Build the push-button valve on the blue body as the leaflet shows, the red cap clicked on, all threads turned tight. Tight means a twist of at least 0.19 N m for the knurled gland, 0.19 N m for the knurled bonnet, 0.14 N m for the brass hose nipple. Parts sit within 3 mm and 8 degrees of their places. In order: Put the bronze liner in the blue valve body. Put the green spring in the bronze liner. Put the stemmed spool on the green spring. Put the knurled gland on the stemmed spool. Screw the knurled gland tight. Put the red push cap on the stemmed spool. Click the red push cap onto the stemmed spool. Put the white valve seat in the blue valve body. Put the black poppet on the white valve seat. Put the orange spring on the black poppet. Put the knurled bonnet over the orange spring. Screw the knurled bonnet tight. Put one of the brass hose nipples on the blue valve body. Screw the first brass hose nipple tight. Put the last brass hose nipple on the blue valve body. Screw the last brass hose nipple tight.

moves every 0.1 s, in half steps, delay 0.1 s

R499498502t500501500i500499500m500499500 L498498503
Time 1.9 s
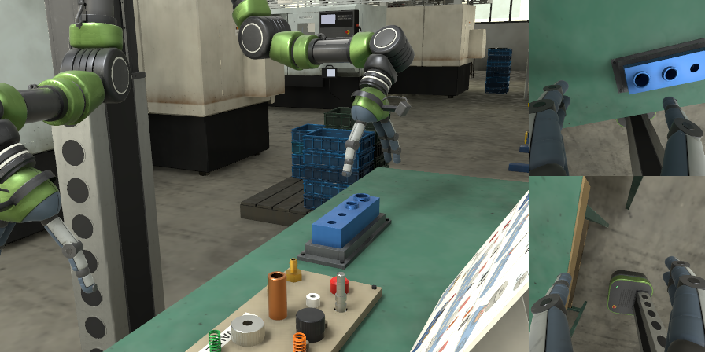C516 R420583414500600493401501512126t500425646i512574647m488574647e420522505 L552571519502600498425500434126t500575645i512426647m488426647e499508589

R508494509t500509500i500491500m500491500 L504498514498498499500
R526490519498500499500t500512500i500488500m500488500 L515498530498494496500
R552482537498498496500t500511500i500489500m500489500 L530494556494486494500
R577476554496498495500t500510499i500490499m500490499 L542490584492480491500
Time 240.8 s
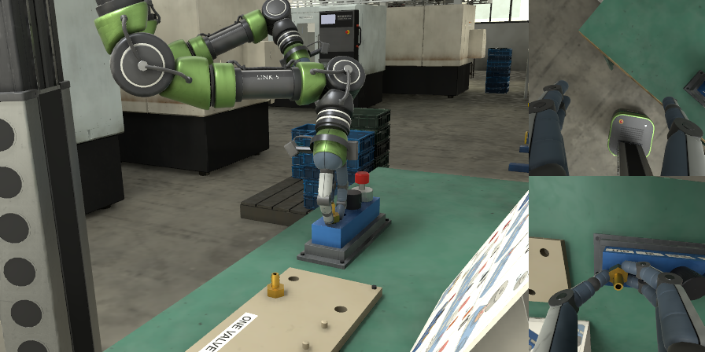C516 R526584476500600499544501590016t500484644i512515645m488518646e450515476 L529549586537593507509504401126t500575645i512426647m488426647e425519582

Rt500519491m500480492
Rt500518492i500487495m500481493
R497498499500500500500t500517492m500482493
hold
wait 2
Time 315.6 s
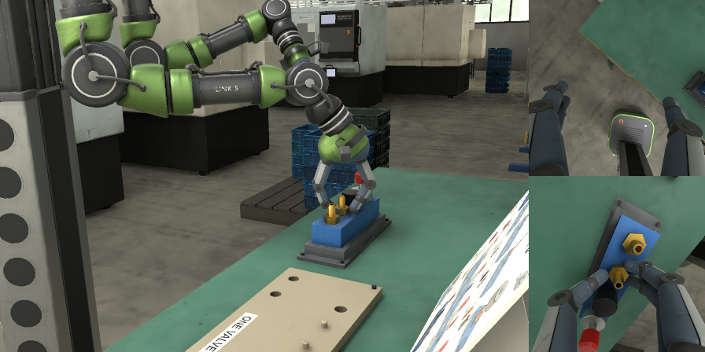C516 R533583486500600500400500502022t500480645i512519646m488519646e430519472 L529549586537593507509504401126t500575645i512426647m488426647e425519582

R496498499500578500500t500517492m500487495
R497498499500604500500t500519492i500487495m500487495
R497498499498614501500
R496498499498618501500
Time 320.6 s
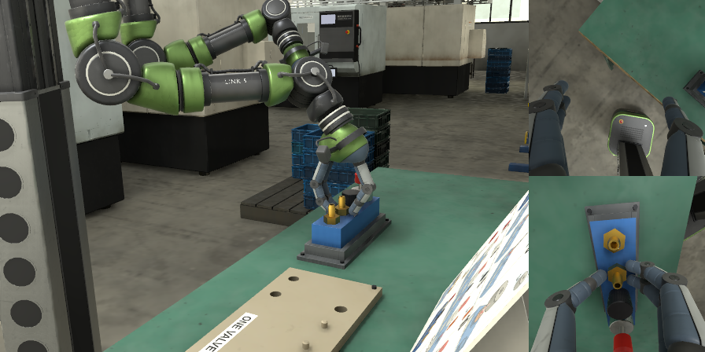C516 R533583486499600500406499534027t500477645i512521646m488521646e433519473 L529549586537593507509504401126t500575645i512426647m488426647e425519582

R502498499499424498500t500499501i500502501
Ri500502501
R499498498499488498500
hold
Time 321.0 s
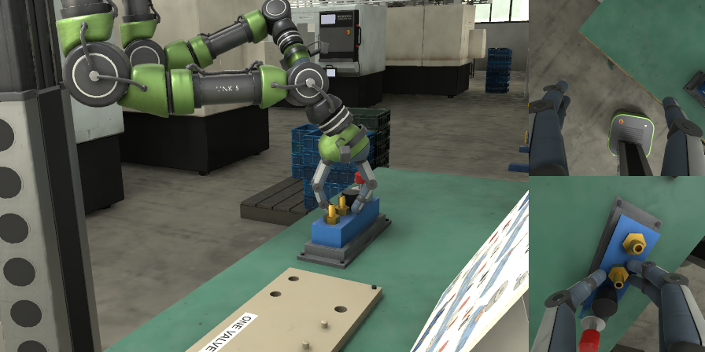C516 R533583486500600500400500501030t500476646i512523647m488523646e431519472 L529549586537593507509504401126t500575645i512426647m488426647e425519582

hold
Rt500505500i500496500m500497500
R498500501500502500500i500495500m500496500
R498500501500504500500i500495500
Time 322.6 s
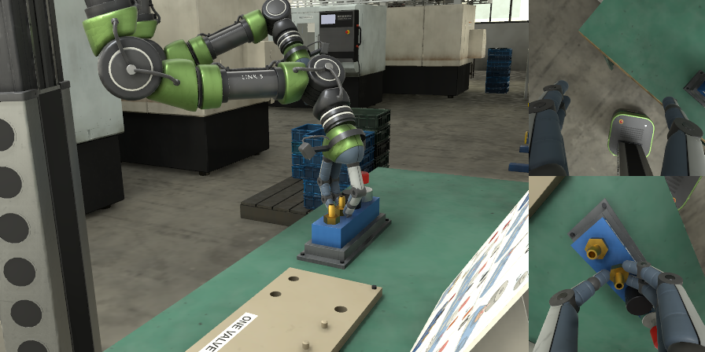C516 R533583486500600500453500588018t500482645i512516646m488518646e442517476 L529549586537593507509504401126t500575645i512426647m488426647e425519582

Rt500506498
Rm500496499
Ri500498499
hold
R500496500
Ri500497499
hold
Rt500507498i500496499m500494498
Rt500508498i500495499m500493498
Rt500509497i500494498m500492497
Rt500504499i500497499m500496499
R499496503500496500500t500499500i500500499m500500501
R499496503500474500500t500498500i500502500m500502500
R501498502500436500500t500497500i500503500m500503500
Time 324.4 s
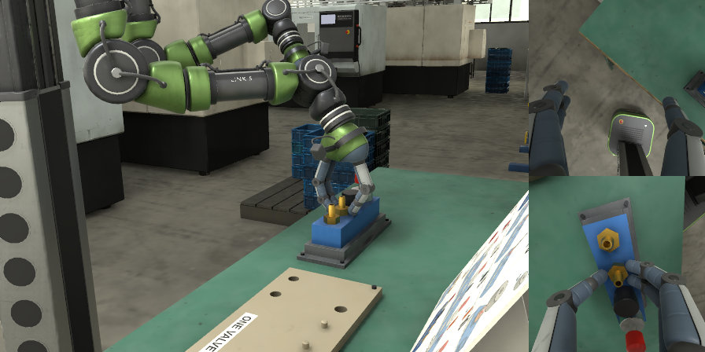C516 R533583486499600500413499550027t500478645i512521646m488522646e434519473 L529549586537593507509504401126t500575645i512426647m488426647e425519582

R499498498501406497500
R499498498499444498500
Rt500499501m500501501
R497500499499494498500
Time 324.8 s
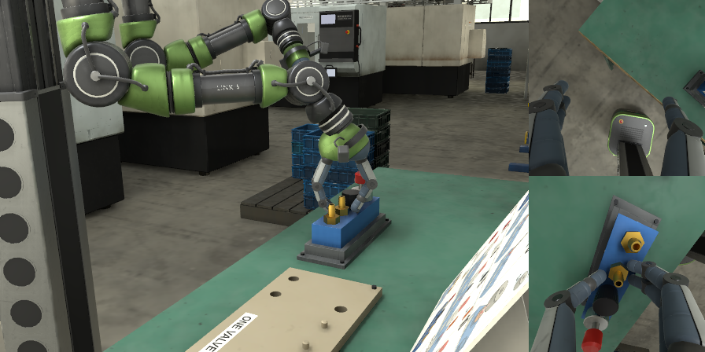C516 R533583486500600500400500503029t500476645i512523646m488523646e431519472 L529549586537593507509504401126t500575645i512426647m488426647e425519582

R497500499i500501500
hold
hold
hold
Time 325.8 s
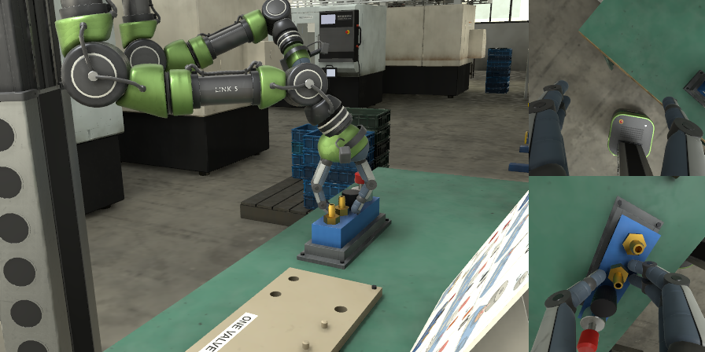C516 R533583486500600500400500501031t500476646i512524646m488524647e430519472 L529549586537593507509504401126t500575645i512426647m488426647e425519582

R500498500t500505500i500497501m500495500
R500498500500502500500t500506500i500496501m500494500
R500498500500504500500i500496500
R497498499500512500500t500506498i500496499m500495499
R497498499501544502500t500512496i500491497m500491497
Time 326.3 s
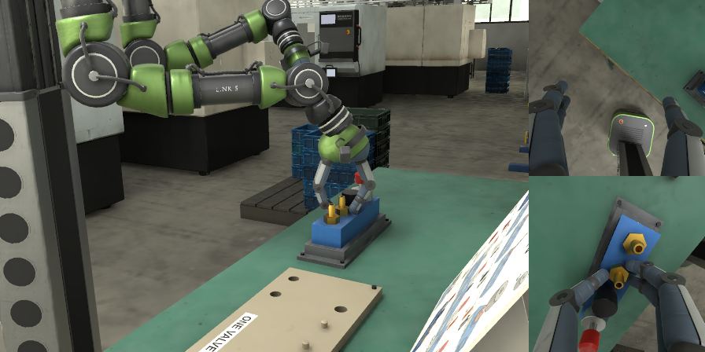C516 R533583486500600500400500503022t500481646i512520647m488519647e431519472 L529549586537593507509504401126t500575645i512426647m488426647e425519582

R497498499501578502500t500510496i500493498m500492497
R497498499500604500500
R497498499499614498500t500508497i500497499
R497496499497616499500t500507498
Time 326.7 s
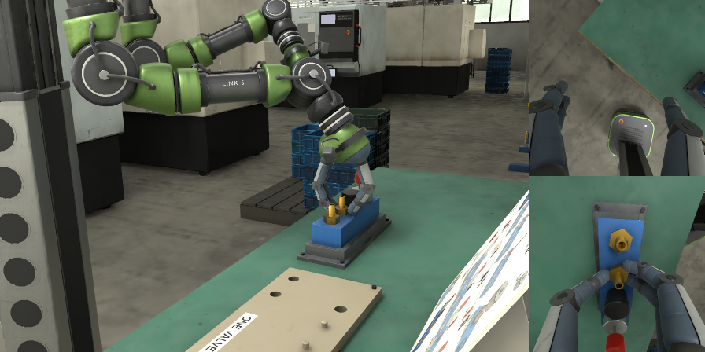C516 R533584486499600501416499554018t500482645i512517646m488518647e435518474 L529549586537593507509504401126t500575645i512426647m488426647e425519582

R497496499497610499500m500494498
R497496499497578499500
hold
R497498499500512500500t500506498i500497499
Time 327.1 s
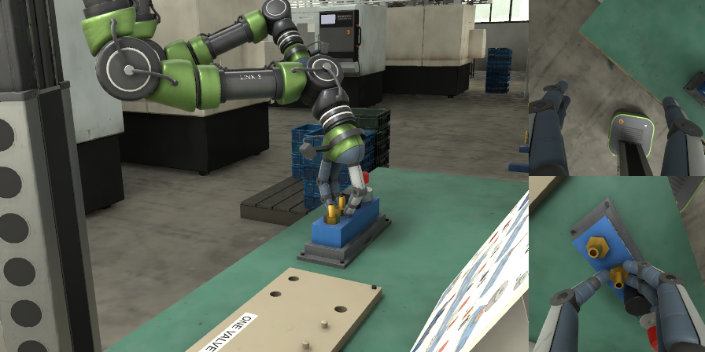C516 R533583486500600500453500588018t500482645i512517646m488519647e442517476 L529549586537593507509504401126t500575645i512426647m488426647e425519582

hold
Ri500498499
R500496500t500505498
hold
R500496500500498500500t500503499i500499500m500497499
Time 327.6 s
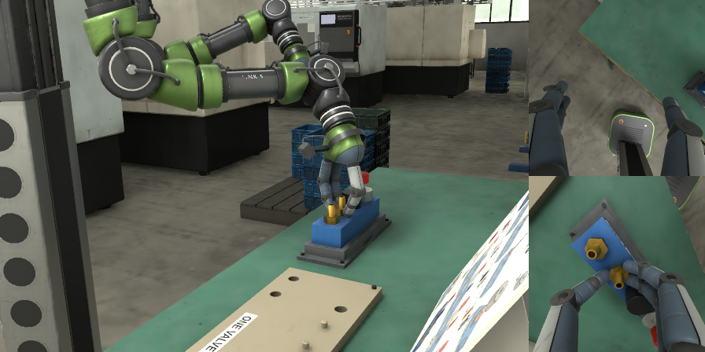C516 R533583486500600500454500589019t500482645i512517646m488519647e442517476 L529549586537593507509504401126t500575645i512426647m488426647e425519582

R498498501500494500500t500501500i500499500m500499500
R498498501500472500500t500499500i500501500m500501500
R498498501500438500500t500497500i500503500m500503500
R500498500502406499500t500496500i500504500m500504500
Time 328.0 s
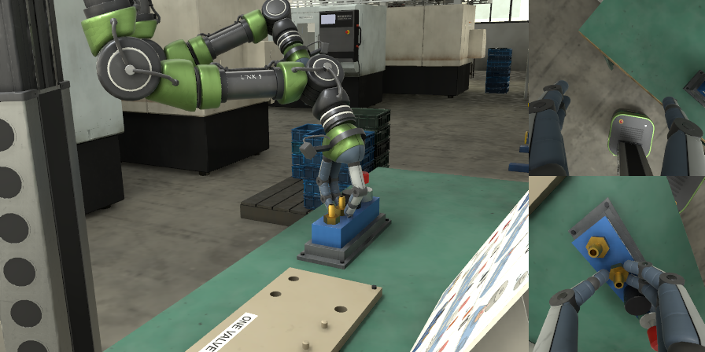C516 R533583486500600500441500580022t500480646i512519646m488520647e440518476 L529549586537593507509504401126t500575645i512426647m488426647e425519582

R498498501502390499500i500504500m500504500
R498498501502386499500t500498500i500502500
R498498501499386498500t500498500i500501500
R500498500499406496500t500498500i500501501
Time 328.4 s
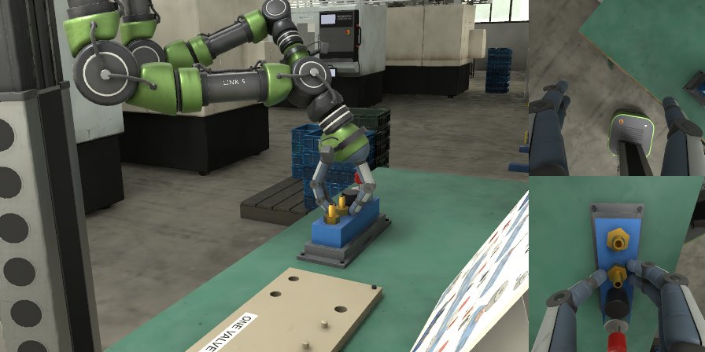C516 R533583486499600500403499525029t500477646i512522646m488523647e432519473 L529549586537593507509504401126t500575645i512426647m488426647e425519582

R499500498499444496500
R499498498501476497500
R499500498
hold
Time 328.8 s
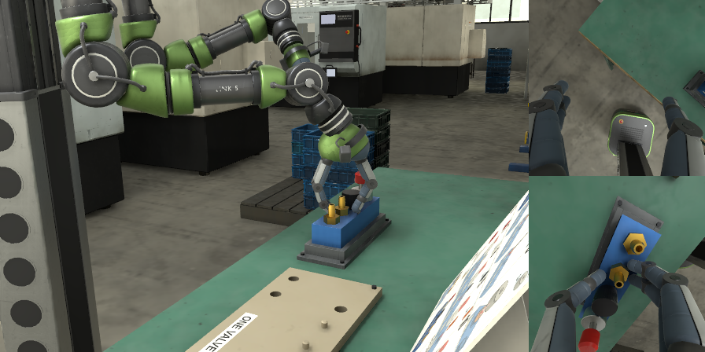C516 R533583486500600500400500500031t500476646i512523647m488524647e430519472 L529549586537593507509504401126t500575645i512426647m488426647e425519582

hold
R496498501500502500500t500505500i500494500m500494500
hold
R496500499500504500500t500505500
R497500499500512500500t500504499i500496499m500497499
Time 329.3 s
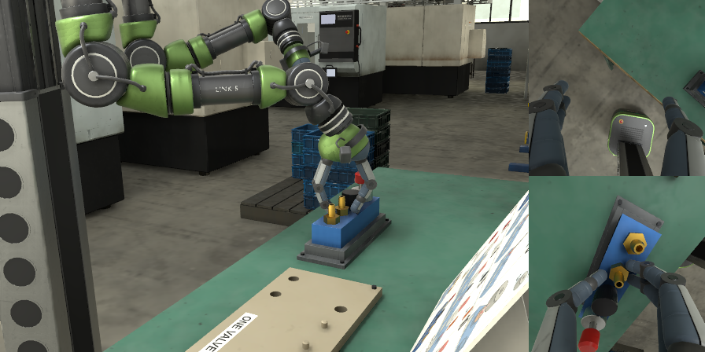C516 R533583486500600500400500501023t500479646i512519647m488519647e430519472 L529549586537593507509504401126t500575645i512426647m488426647e425519582

R497500499500544500500t500509496i500492497m500493497
R497500499499578503500
R497498499498604501500t500509497m500492498
R499498498498614501500t500512496i500493497m500491497
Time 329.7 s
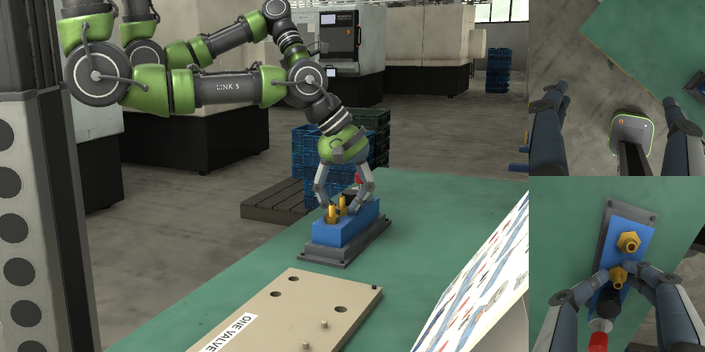C516 R533584486499600500405499530018t500481644i512516646m488518646e433519473 L529549586537593507509504401126t500575645i512426647m488426647e425519582

R497498499499616498500t500515495i500490497m500488497
R497498499499610498500m500488496
R497496499499578498500
hold
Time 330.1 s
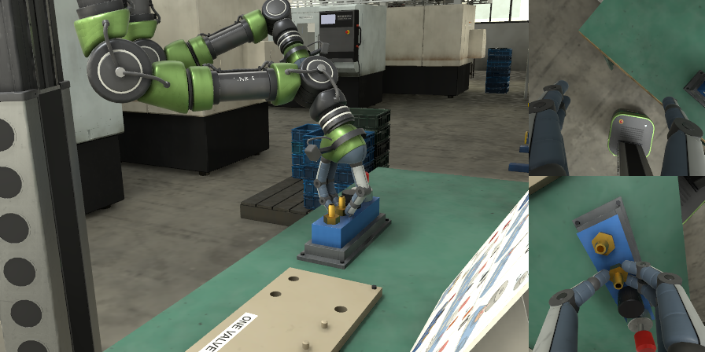C516 R533584486500600500445500583017t500483645i512515646m488518646e441517476 L529549586537593507509504401126t500575645i512426647m488426647e425519582

Rt500512495i500492497m500489496
Rt500510496i500493497m500491497
Rt500509497i500493498
Ri500494498
hold
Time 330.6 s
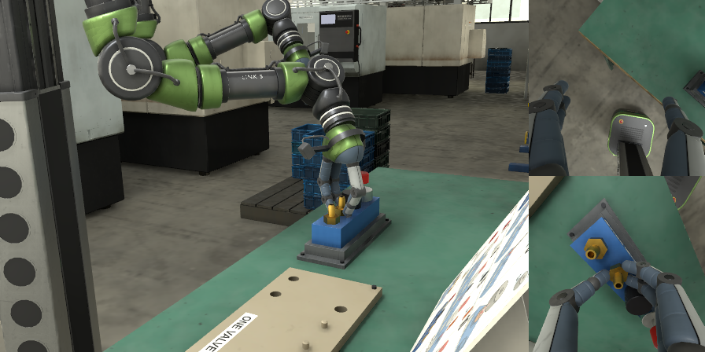C516 R533583486500600500453500588018t500482645i512516646m488518646e442517476 L529549586537593507509504401126t500575645i512426647m488426647e425519582

R499496498t500509497
R500496500t500508497i500494498m500492497
hold
Ri500495498
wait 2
R500496500500498500500t500504499i500497499m500496499
R500496500500488500500t500499500i500499500m500499500
R500496500500456500500t500498500i500501500m500501500
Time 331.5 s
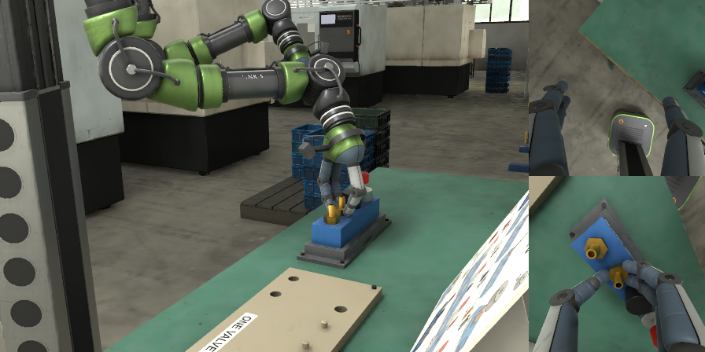C516 R533583486500600500452500588019t500482645i512517647m488518647e442517476 L529549586537593507509504401126t500575645i512426647m488426647e425519582

R500496500500420500500t500497500i500502500m500503500
R498498501500396500500t500497500i500503500m500504500
R498500501500386500500t500497500i500503500m500504500
R497500499501386497500t500498500
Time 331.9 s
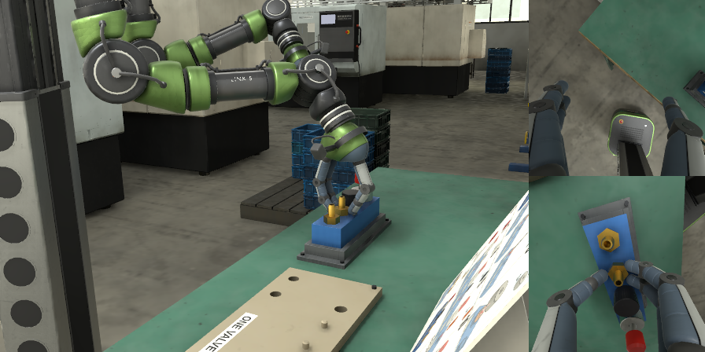C516 R533583486499600500418499557025t500478645i512520647m488521647e437518475 L529549586537593507509504401126t500575645i512426647m488426647e425519582

R500500500501392497500i500503500
R499498498501424497500t500499500
R499498498499460498500t500499500
hold
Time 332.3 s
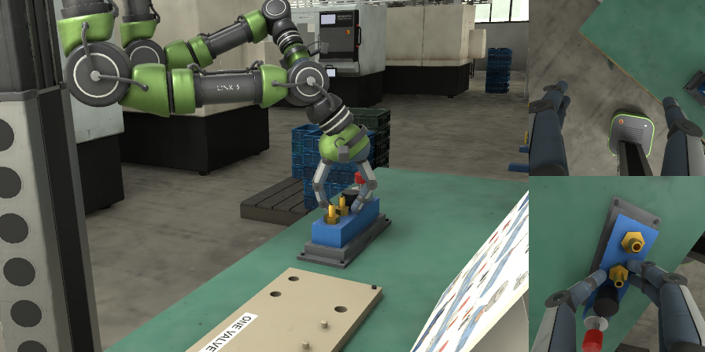C516 R533583486500600500400500502029t500476645i512523647m488523647e431519472 L529549586537593507509504401126t500575645i512426647m488426647e425519582

Rt500499500
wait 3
R497500499
R496502499
hold
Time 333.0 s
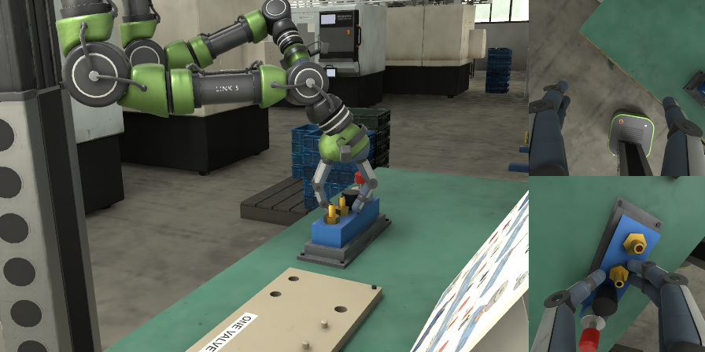C516 R533583486500600500400500500030t500475645i512523647m488523647e431519472 L529549586537593507509504401126t500575645i512426647m488426647e425519582

hold
hold
Rt500504500i500495500m500496500
R500498500500502500500i500494500m500495500
R500498500500504500500t500504500m500495500
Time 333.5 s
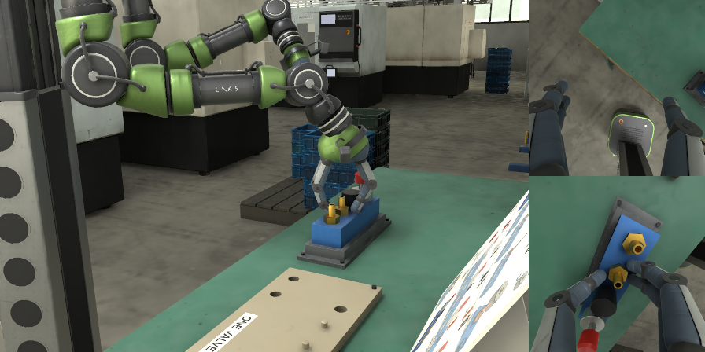C516 R533583486500600500400500501025t500478645i512520647m488521647e430519472 L529549586537593507509504401126t500575645i512426647m488426647e425519582

R500498500500512500500i500499500m500499500
R497498499500544500500t500507498i500494498m500494498
R497498499500578500500t500515494i500488495m500488495
R497498499500604500500t500517492i500486494m500485494
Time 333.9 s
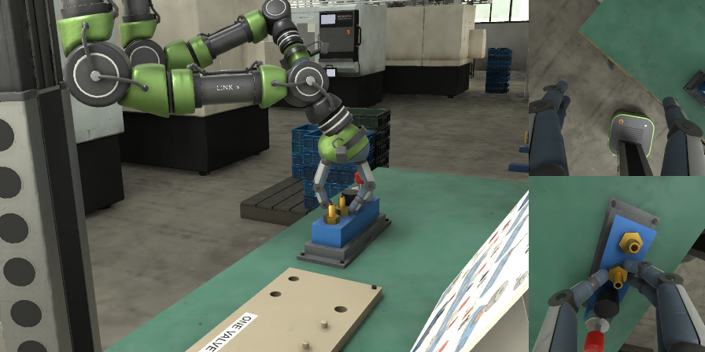C516 R533583486499600500403499523018t500482645i512516646m488518646e432519472 L529549586537593507509504401126t500575645i512426647m488426647e425519582

R499498498499614498500t500516493
R499496498499616498500t500517492i500488495m500485494
R499496498497610499500t500520491i500486494m500482493
R499496498497578499500t500521491i500485494m500481493
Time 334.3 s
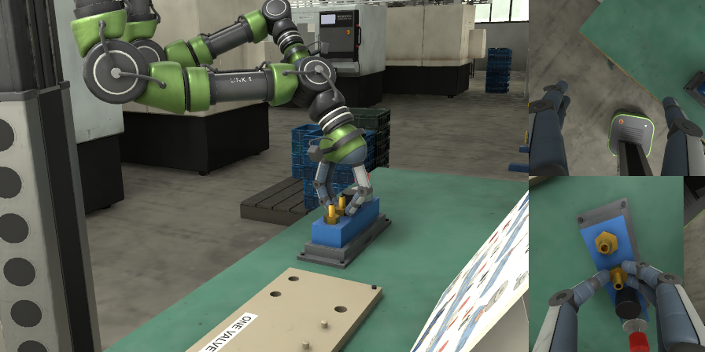C516 R533584486500600501433499574016t500483644i512515645m488518646e437518474 L529549586537593507509504401126t500575645i512426647m488426647e425519582

Ri500484494
R500496500500512500500
hold
Rt500519491i500485494
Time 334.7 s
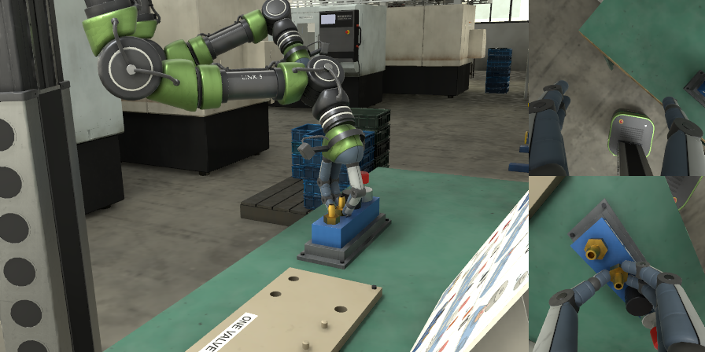C516 R533584486500600500454500589016t500483644i512515645m488518646e442517476 L529549586537593507509504401126t500575645i512426647m488426647e425519582

Rt500514494i500489496m500486495
R500496500500496500500t500505499i500496499m500495499
R500496500500488500500t500499500i500501500m500501500
R500496500500456500500t500498500i500502500m500502500
R501498502500420500500t500497500i500503500m500503500
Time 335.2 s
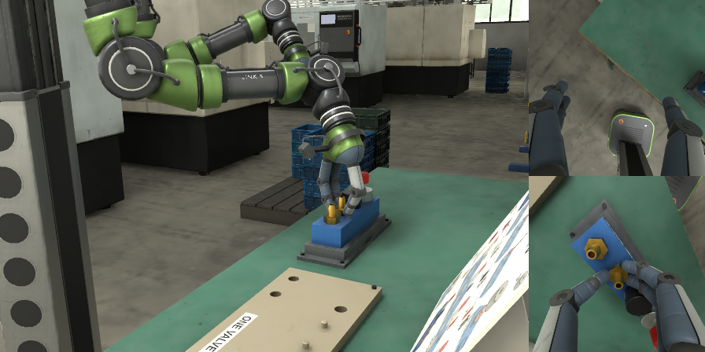C516 R533583486500600500450500587019t500482644i512516646m488519647e441517476 L529549586537593507509504401126t500575645i512426647m488426647e425519582

R500498500502394499500m500503500
R499498503502386499500t500498500m500502500
R498498501501386497500t500499499i500501499
R498500501501392497500t500500499
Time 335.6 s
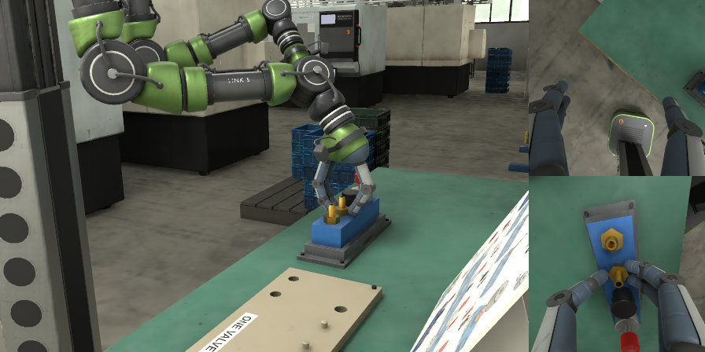C516 R533583486499600500409499542025t500479644i512519646m488522646e433519473 L529549586537593507509504401126t500575645i512426647m488426647e425519582

R499498498501424496500
R501498497499460498500i500499500
hold
R498500501500498500500
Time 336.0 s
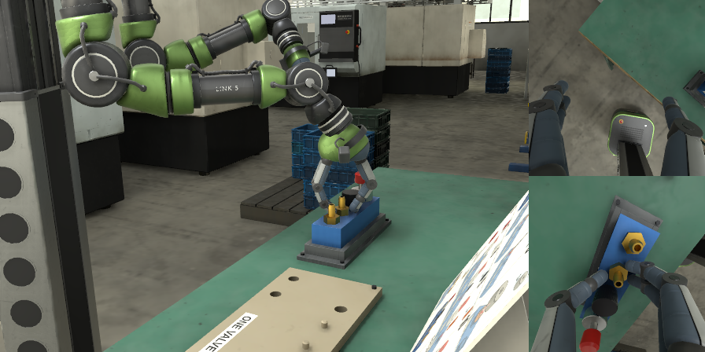C516 R533583486500600500400500501025t500479644i512520646m488522646e431519472 L529549586537593507509504401126t500575645i512426647m488426647e425519582

hold
hold
Rt500500502i500502501m500496500
R497498499500502500500t500501502
